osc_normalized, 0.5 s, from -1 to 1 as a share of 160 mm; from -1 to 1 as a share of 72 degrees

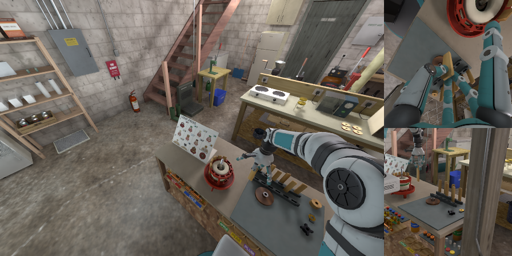R 552 228 301, 0 -1 -100, 98 -18 0, 7, tips 0 -12 147, 100 -33 140, 6 9 147, -7 9 146, -90 -29 145. Base. Camera 7 243 954, 57 49 -66, 65 -76 0

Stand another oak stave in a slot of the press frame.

[-0.362, 0.765, 0.146, -0.002, -0.004, -0.074, 1.00, 0.000, 0.000, 0.000, 0.000, 0.000, 0.000, 0.000, 0.000, 0.000, 0.000, 0.000, 0.000, 0.000, 0.000, 0.000, 0.000, 0.000, 0.000]
